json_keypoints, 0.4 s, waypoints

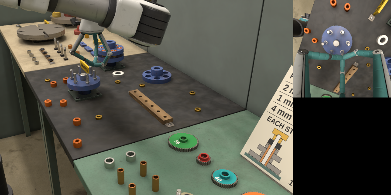R 448 -9 92, 0 0 -100, 96 -28 0, 0, tips 0 -4 167, 6 4 167, -5 4 168. Base. Camera -199 -910 524, 64 63 -44, 70 -71 1
{"arm": {"points": [448.4, -9.0, 211.6, 438.2, -6.5, 91.6, 457.4, -12.1, 91.5], "thumb": [0.0, -4.2, 167.1], "index": [6.0, 3.6, 167.2], "middle": [-5.0, 4.0, 168.1]}, "base": [0.0, 0.0, 0.000]}

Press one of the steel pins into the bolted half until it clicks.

{"arm": {"points": [448.5, -9.7, 188.7, 438.3, -7.1, 68.7, 457.5, -12.8, 68.7], "thumb": [0.0, -1.2, 166.2], "index": [3.0, 2.2, 165.6], "middle": [-2.1, 2.6, 166.4]}, "base": [0.0, 0.1, 0.000]}
